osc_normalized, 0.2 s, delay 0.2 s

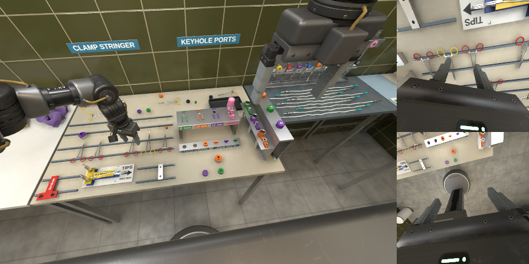R 328 -205 522, 0 0 -100, 0 -100 0, 110. L 574 237 106, -1 0 -100, 38 92 0, 54. Base. Camera 125 -11 701, 61 -9 -79, -14 -99 0

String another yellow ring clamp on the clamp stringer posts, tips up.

[0.000, 0.000, 0.000, 0.000, 0.000, 0.000, -1.00, 0.067, -0.095, -0.012, 0.000, 0.007, 0.184, 0.02, 0.000, 0.000, 0.000]
